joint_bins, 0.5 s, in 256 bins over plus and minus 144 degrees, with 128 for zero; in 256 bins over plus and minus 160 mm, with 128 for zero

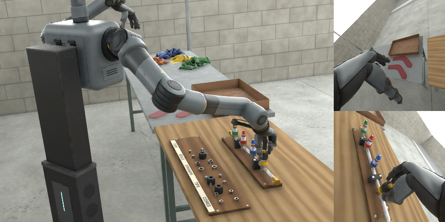R joints -29 57 12 89 78 -38 -28, 358 -623 102, -1 -2 -100, 100 2 -2, 39, tips 17 19 123, 26 74 124, 6 75 124, -13 40 66. L joints 48 66 -20 123 63 -97 51, 560 230 530, 0 0 -100, -100 0 0, 96, tips 17 13 122, 29 -106 123, 6 -107 125, -18 -107 121. Torso joints 876. Base. Camera -1036 -1279 841, 73 59 -34, 61 -79 -7

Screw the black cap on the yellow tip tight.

151 131 122 100 144 93 70 81 128 131 128 128 125 128 128 125 128 128 128 128 128 128 128 128 128 128 128 255 128 128 128 128 128 128 128 128 128 128 128 128 128 128 128 128
